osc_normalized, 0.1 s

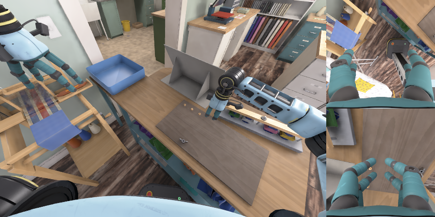R 490 -202 107, 2 -1 -100, -90 43 -2, 18, tips 19 -17 131, 19 17 131, -19 17 131, -19 -17 131. L 362 360 363, 0 0 -100, 0 -100 0, 112, tips 19 66 131, 19 -66 131, -19 -66 131, -19 66 131. Base. Camera 128 9 578, 62 7 -78, 11 -99 0

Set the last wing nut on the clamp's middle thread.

[-0.114, 0.124, -0.047, -0.003, -0.003, 0.040, 0.67, 0.000, 0.000, 0.000, 0.000, 0.000, 0.000, 0.000, 0.000, 0.000, 0.000, 0.000, 0.000, 0.000, 0.002, -0.001, 0.000, 0.000, 0.000, -1.00, 0.000, 0.000, 0.000, 0.000, 0.000, 0.000, 0.000, 0.000, 0.000, 0.000, 0.000, 0.000, 0.000, 0.000, 0.000]
